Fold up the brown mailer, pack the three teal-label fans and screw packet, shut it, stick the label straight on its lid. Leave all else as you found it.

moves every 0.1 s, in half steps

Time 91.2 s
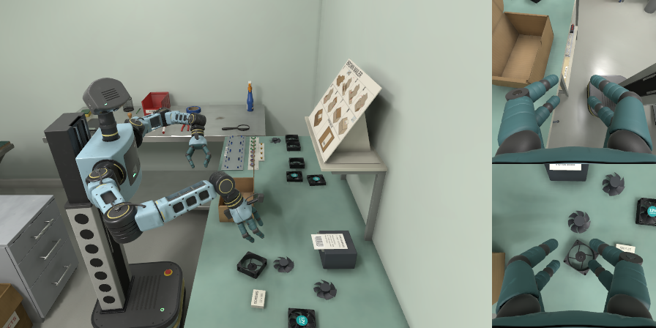C530 R504691464547588501502500400044t519470631i519530631m481530631r481470631e409655434 L440692584506571429400500491045t519531631i519470631m481470631r481530631e381668674

L498500501
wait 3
R497498499 L497498502
R494496499 L496496501
hold
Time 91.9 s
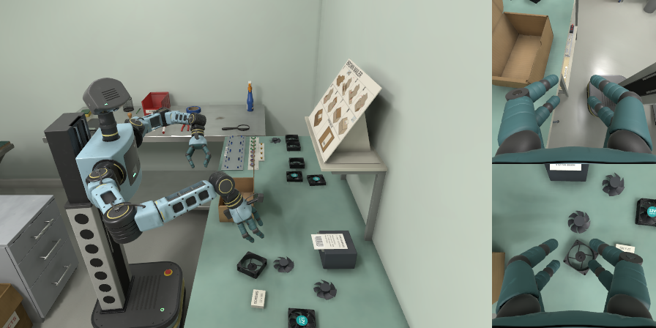C530 R504691464547588501502500400044t519470631i519530631m481530631r481470631e408655434 L440692585506570429400500492045t519531631i519470631m481470631r481530631e380668674

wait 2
L498500501
hold
B500499500
B505494498
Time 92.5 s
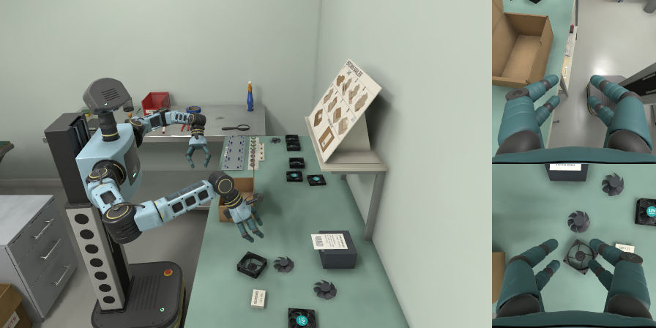C530 R504690464547588501502500400044t519470631i519530631m481530631r481470631e408655433 L440692585506570429400500492045t519531631i519470631m481470631r481530631e380668674

B512484493
B521472488
B528461484
B534454482
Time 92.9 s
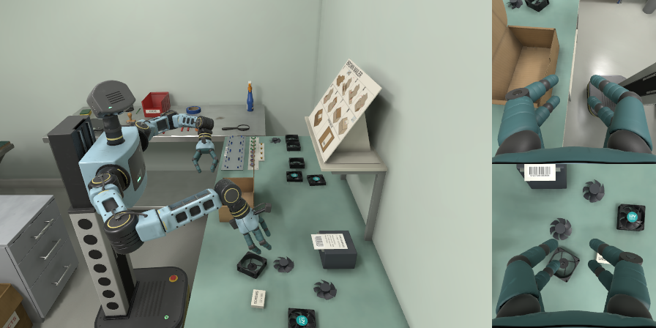C530 R511690446547588499498500400044t519470631i519530631m481530631r481470631e413655422 L452692569504570429400500495045t519531631i519470631m481470631r481530631e393668663

B536450480
B536450480
R495496503 B534454481
B529460484
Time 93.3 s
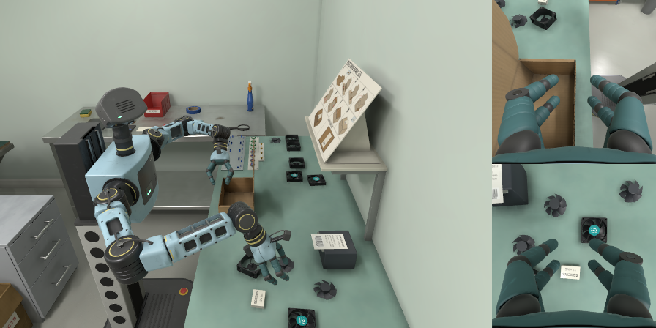C530 R521691417547588497493500400044t519470631i519530631m481530631r481470631e422655399 L470692543499571429400500501045t519531631i519470631m481470631r481530631e416668640

B523469487
B515480492
B506492496
hold
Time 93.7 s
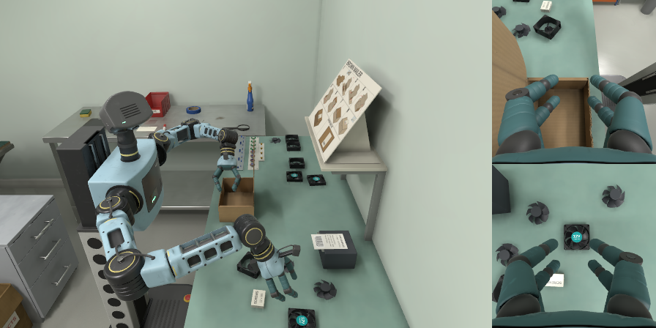C530 R525691407547588496491500400044t519470631i519530631m481530631r481470631e426654388 L475692534498571429400500503045t519531631i519470631m481470631r481530631e426668630

hold
hold
hold
hold
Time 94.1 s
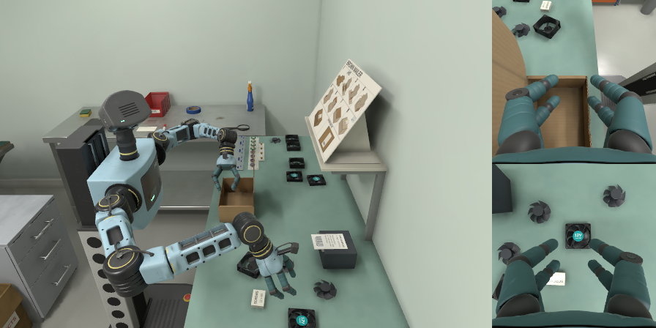C530 R524691407547588496491500400044t519470631i519530631m481530631r481470631e426655388 L475692535498571429400500503045t519531631i519470631m481470631r481530631e426668630

hold
hold
hold
hold
hold
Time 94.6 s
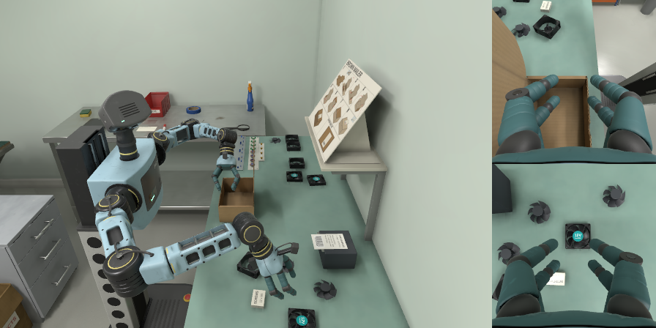C530 R524690407547588496491500400044t519470631i519530631m481530631r481470631e426655388 L475692535498570429400500503045t519531631i519470631m481470631r481530631e426668630

R514520493t500488500i500512500m500512500r500488500
R529540486t500476500i500524500m500524500r500477500
R542558480t500467500i500534500m500534500r500466500
R543562479
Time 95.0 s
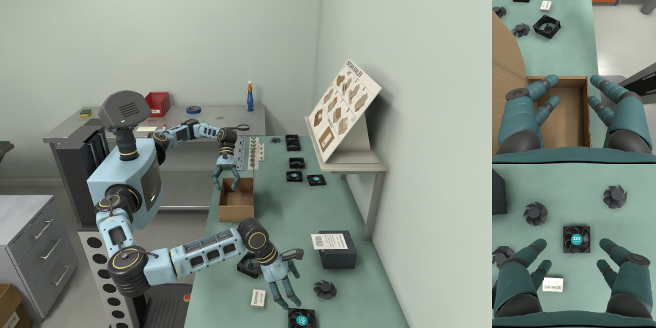C530 R528696406546588496491500400086t519447632i519550632m481550632r481450633e429656389 L475692535498571429400500503045t519531631i519470631m481470631r481530631e426668630

R532546484t500487499i500516499
hold
hold
hold
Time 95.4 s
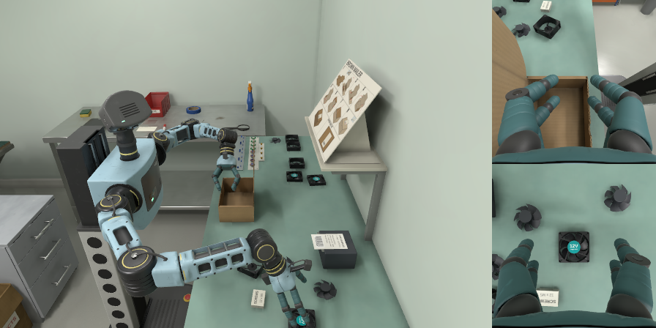C530 R532702404546588496491500400112t519434631i519566631m481566631r481434631e431657391 L475692535498571429400500503045t519531631i519470631m481470631r481530631e426668630

hold
hold
R504516499t500511500i500488500m500488500r500512500
R509536499t500507502i500490503m500490503r500511503
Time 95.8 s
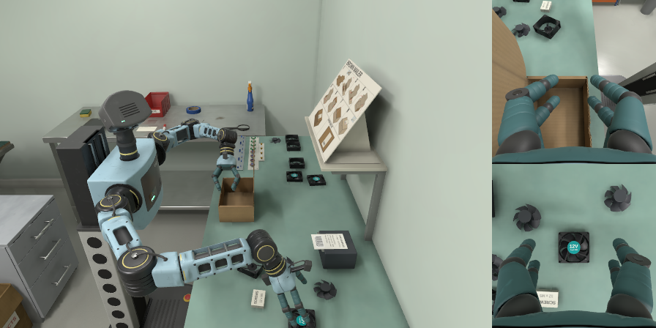C530 R533703403547588496491500400104t519440632i519560632m481561632r481439632e431658391 L475692535498571429400500503045t519531631i519470631m481470631r481530631e426668630

R518558498t500502500i500497500m500497500r500503500
R522570497t500503499i500498499m500498499r500501499
R527574497t500501498m500500498
R525572498t500503499m500498499
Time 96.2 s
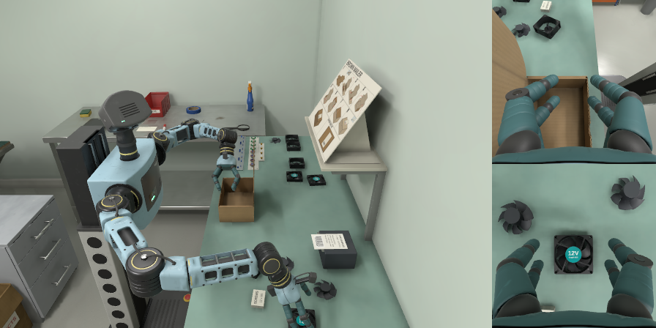C530 R537714403546589496491500400098t519443631i519557631m481557631r481442632e435661393 L475692535498571429400500503045t519531631i519470631m481470631r481530631e426668630

R522562500t500503500i500497500m500497500r500503499
R516548499m500497500r500503499
R509528499t500509502i500487502m500487502r500512502
R504512499t500519501i500471501m500472501r500527502
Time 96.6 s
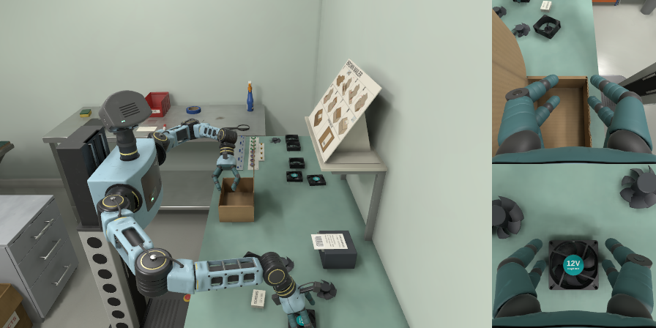C530 R540722403546588496491500400084t519450632i519549632m481550632r481449632e438664396 L475692535498571429400500503045t519531631i519470631m481470631r481530631e426668630

Rt500499499i500501499m500501499r500499499
hold
Rt500489499m500510498r500491498
Ri500508499m500506499r500495499
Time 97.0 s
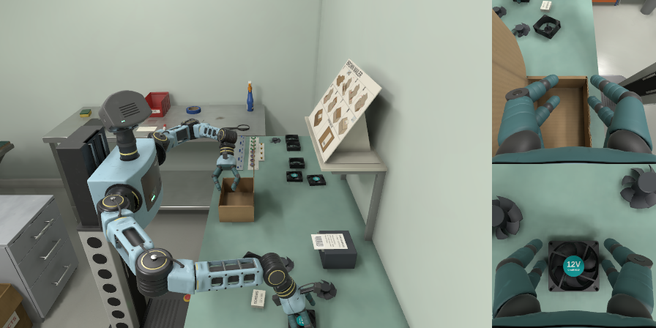C530 R540722403547588496491500400089t519447631i519552631m481554631r481446631e438664396 L475692535498571429400500503045t519531631i519470631m481470631r481530631e426668630

Rt500507500i500495500m500487501r500513501
Ri500493500m500486502
Rm500487501r500513501
Rm500490500r500512500
Rm500487500r500515500
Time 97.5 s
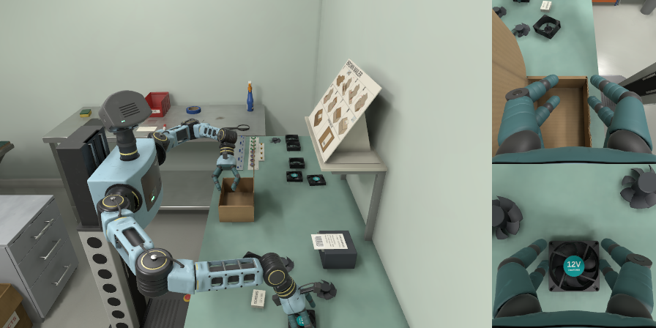C530 R540722403547588496491500400076t519454631i519546631m481546632r481454632e438664396 L475692535498571429400500503045t519531631i519470631m481470631r481530631e426668630

hold
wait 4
R498488501 L495498529504488502500t500512500i500488500m500488500r500513500
R497476502 L491498563511476505500t500524500i500476500m500476500r500525500
R492458503 L486496603518460510500t500533500i500466500m500466500r500534500
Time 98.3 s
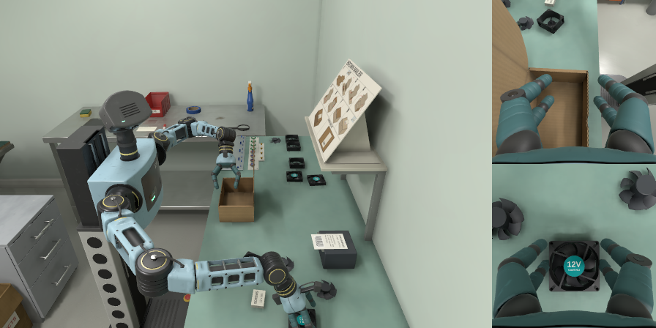C530 R540720403547588496491500400076t519454631i519546631m481546632r481454632e438664396 L475692540502573431400499495076t519547631i519456632m481455632r481545632e422666632

R483440504 L482494629522448512500t500524500
R469420504 L482494644524440515500
R452406508500498500500 L482494651526438514500
R438412522499486503500 L483496652523436513500t500501500
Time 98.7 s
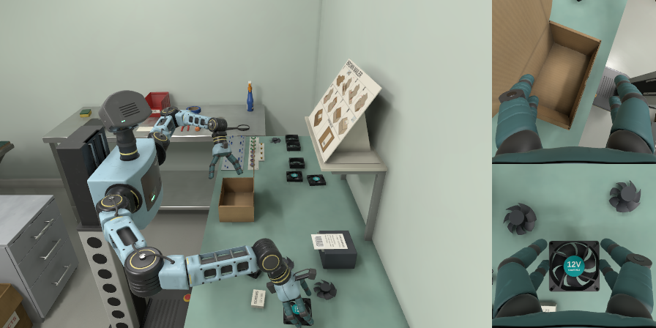C530 R535708404547588496491500400076t519454631i519546631m481546632r481454632e434660393 L473691563517581445407494463112t519566631i519434631m481434631r481566631e402654636

R427430541497470507500 L481496654521434510500e376438483
R419454563496454512500 L481496654519434507500
R415470578495440515500 L483496652517432503500
R413480586497434517500 L486496653517432503500
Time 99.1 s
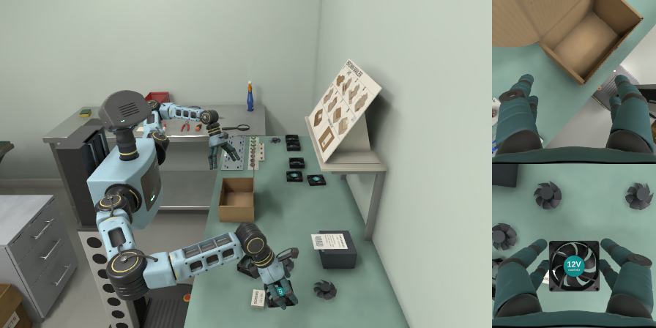C530 R522700413542591505516497401076t519454631i519546631m481546632r481454632e427658388 L470691589532587462428496431112t519566631i519434631m481434631r481566631e382644632

R414484590497430517500 L496496646516432502500
R412484592499428513500 L536498620513432498500
R412484592501426509500e475492490 L584498591510430493500
R412486592503426508500 L621500567509430489500
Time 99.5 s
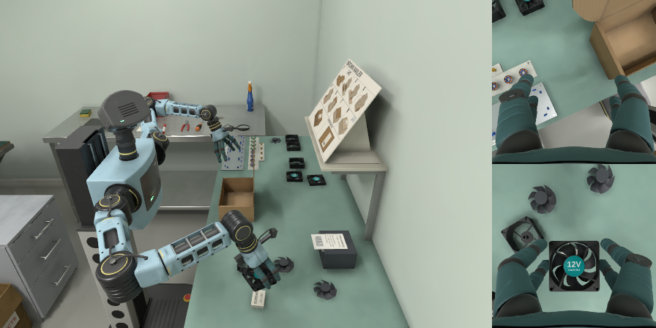C530 R508697428532593518553498415075t519454631i519546631m481546632r481454632e422657386 L477691608543589482459501409112t519566631i519434631m481434631r481566631e376639629

R412486592504426507500 L640500556507430486500
R412486592506426506500 L644500551505432482500
R409484591507426503500 L646498550503432479500
R409484591510428501500 L646500550502432474500
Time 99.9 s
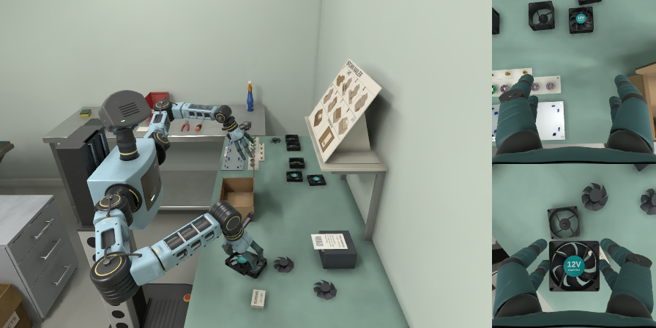C530 R493695443520593530582501443075t519454631i519546631m481546632r481454632e419656385 L501690617553585502495506400112t519566631i519434631m481434631r481566631e395645635

R410484593512428497500 L646500550500434471500
R412486592514428496500 L646502550500434467500
R412486589516430495500 L640502549500436467500e630610465
R424488577514438496500 L620502541500444471500
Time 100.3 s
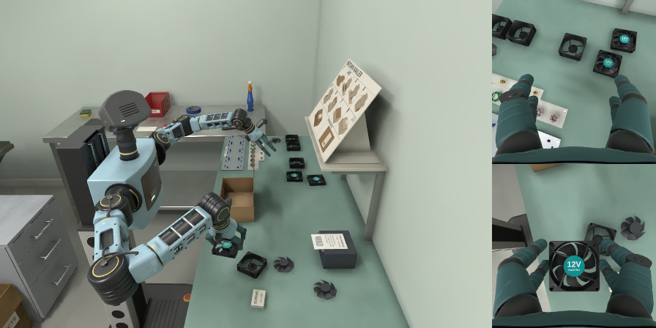C530 R479693458509590542598500479075t519454631i519546631m481546632r481454632e418657385 L524691627561576522531503405112t519566631i519434631m481434631r481566631e416665634

R439490560512452497500 L596500530502456477500
R462494537509468499500 L560498515502472484500
R479496519
hold
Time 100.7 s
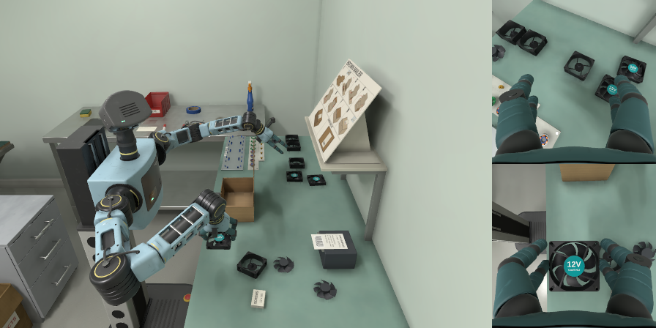C530 R473692464502588547600500497075t519454631i519546631m481546632r481454632e419657385 L534691630562571532546500411112t519566631i519434631m481434631r481566631e428672628

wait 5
R499500498
L499498498
hold
hold
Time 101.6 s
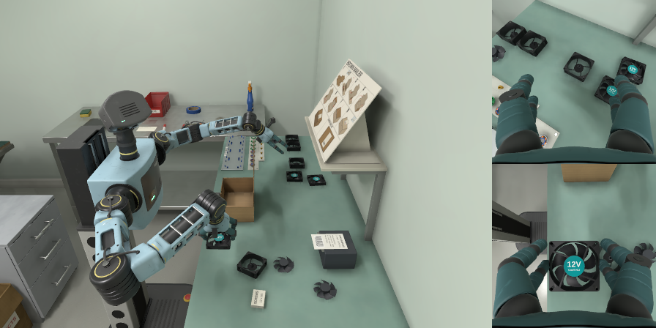C530 R473692464501588547600500497075t519454631i519546631m481546632r481454632e419657385 L535691630563571533546500411112t519566631i519434631m481434631r481566631e428672628

hold
B500501499
B497506492
B493515477
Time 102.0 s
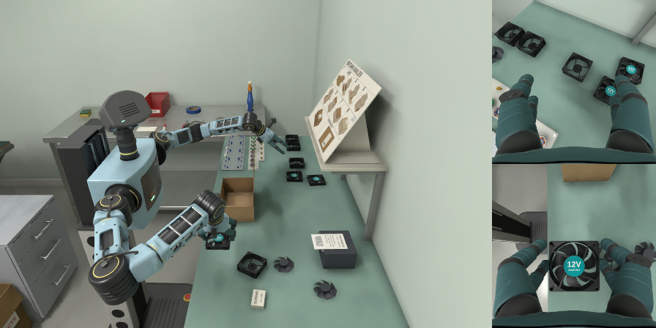C530 R472692464502588547600501496075t519454631i519546631m481546632r481454632e418657385 L536691628563571532545500410112t519566631i519434631m481434631r481566631e429672629

B488526461
R494496506 B485536447
B482544437
B481549430
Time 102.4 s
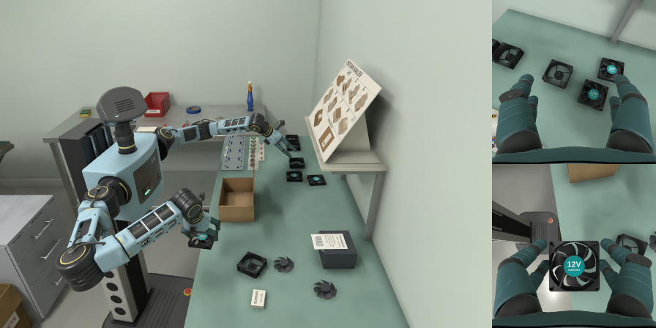C530 R457692466510588546598500479075t519454631i519546631m481546632r481454632e394657396 L547690618568571521529500404112t519566631i519434631m481434631r481566631e440672635

B480550428
B481548430
B483543437
B486536448
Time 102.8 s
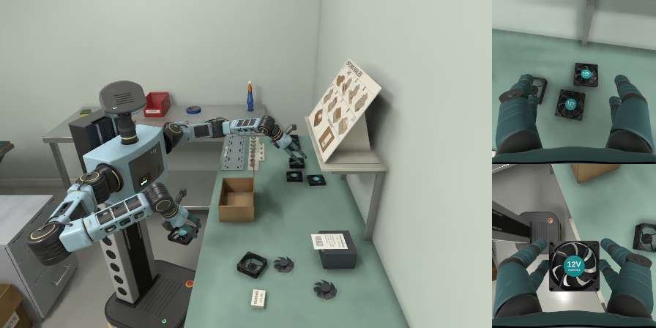C530 R441692472518588543592500461075t519454631i519546631m481546632r481454632e364657416 L559691604570571507510500401112t519566631i519434631m481434631r481566631e458672640

B489526461
B493515477
hold
hold
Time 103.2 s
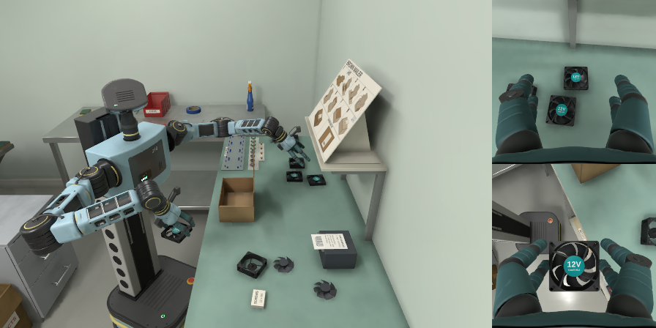C530 R437692474521588542589500455075t519454631i519546631m481546632r481454632e354657425 L562691598571571503504500400112t519566631i519434631m481434631r481566631e465672641

hold
hold
hold
hold
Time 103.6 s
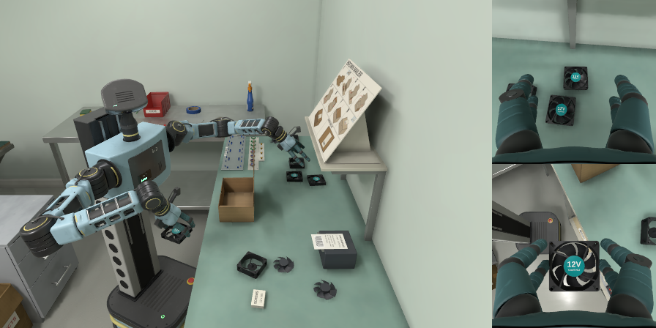C530 R437692474521588542590500455075t519454631i519546631m481546632r481454632e354657425 L562691598571571503504500400112t519566631i519434631m481434631r481566631e465672641

hold
L497498499
hold
hold
L507512500
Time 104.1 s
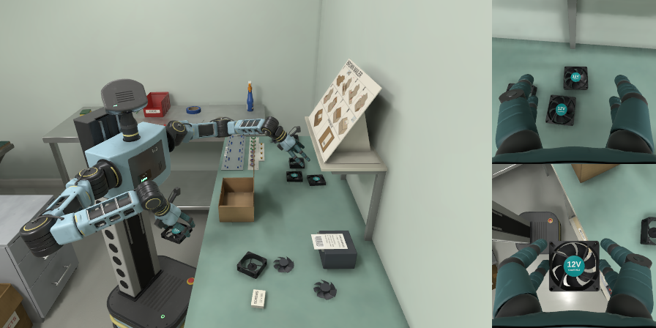C530 R437692474521588542590500455075t519454631i519546631m481546632r481454632e354657425 L562691598571571503504500400112t519566631i519434631m481434631r481566631e465672642

L521530498
L535550499
L543560500
L540558500
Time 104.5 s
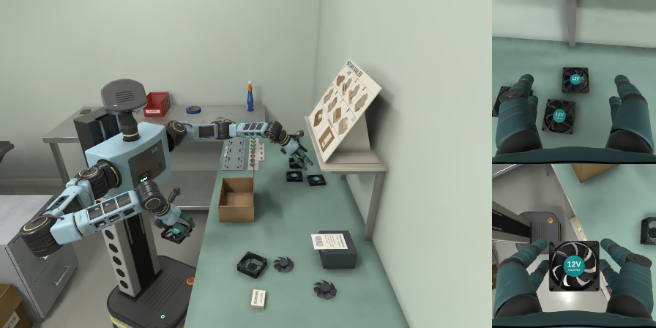C530 R437692474521588542590500455075t519454631i519546631m481546632r481454632e354657425 L567697598570571503505500400112t519566631i519434631m481434631r481566631e466675639

L533548500
L521530498
hold
hold
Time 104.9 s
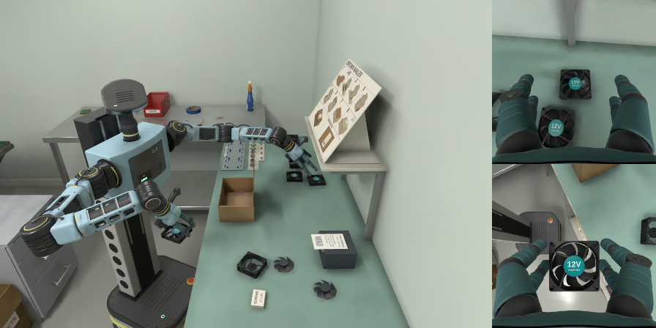C530 R437692474521588542590500455075t519454631i519546631m481546632r481454632e354657425 L572704598570571503504500400112t519566631i519434631m481434631r481566631e468677635

hold
hold
L507514500t500488500i500512500m500512500r500488500
L519530500t500493502i500510503m500510503r500490503
L532548501t500498499i500502499m500503499r500497499
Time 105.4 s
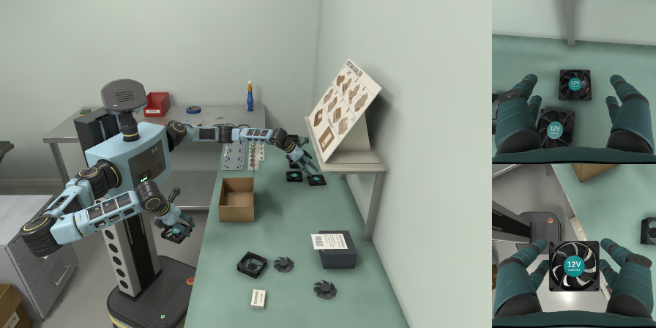C530 R436692474521588542590500455075t519454631i519546631m481546632r481454632e354657425 L573706598571571503504500400101t519558632i519442632m481441632r481558632e468678634

L540558500t500498499i500501499m500501499r500498499
L543562500t500498499
L540560500t500496499i500503499m500503499r500497499
L534550501t500497500i500503500m500503500r500497500
